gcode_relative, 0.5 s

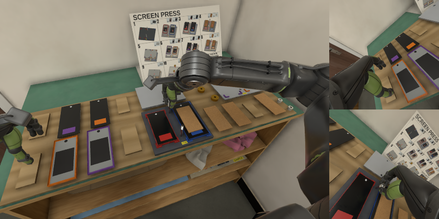R 480 -178 73, 0 0 -100, 100 0 0, 6, tips 15 37 124, 24 57 125, 6 58 125, -10 43 55, -22 42 51. L 417 223 106, 0 0 -100, -100 0 0, 70, tips 15 -4 124, 24 -89 125, 7 -89 125, -10 -41 66, -22 -39 60. Base. Head -19 46. Camera 98 -26 466, 66 -23 -72, -32 -95 0

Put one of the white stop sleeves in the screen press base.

T1 G91 G1 X0.1 Y-0.9 Z-30.8 A0.0 B0.0 C0.0 S0.0
T1 M100 (thumb) -1.7 -10.7 4.1
T1 M100 (index) 1.6 5.6 1.7
T1 M100 (middle) 0.1 5.4 2.4
T2 G91 G1 X0.0 Y0.0 Z0.0 A0.0 B0.0 C0.0 S69.6
